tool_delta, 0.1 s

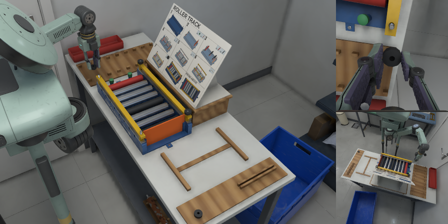R -338 923 1303, 0 100 -1, -77 0 -64, 27. Base. Camera 1076, 1 68 73, 100 -1 0

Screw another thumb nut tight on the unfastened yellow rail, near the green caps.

R516500501501499494490 B500500500
